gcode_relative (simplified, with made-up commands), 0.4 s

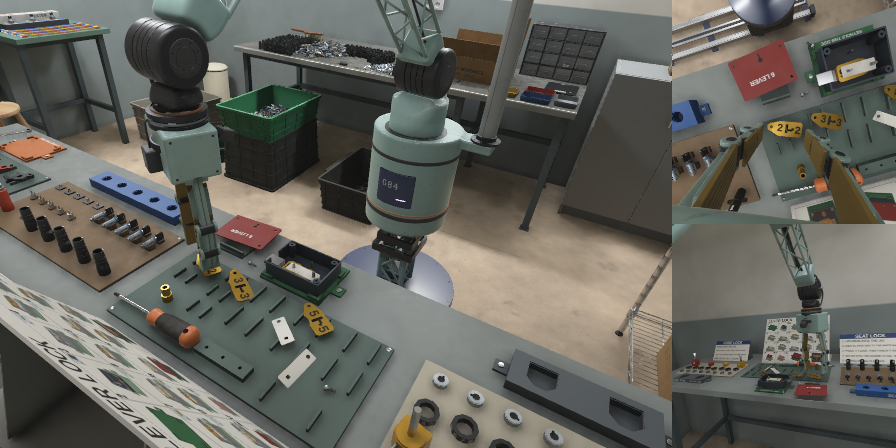R 840 -98 913, 0 0 -100, 42 91 0, 80. Base. Camera 1243 420 1386, -72 -41 -56, -52 85 5

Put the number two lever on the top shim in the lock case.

G91 G1 X0.2 Y-0.1 Z-4.8 A0.1 B0.1 C0.1 S80.0
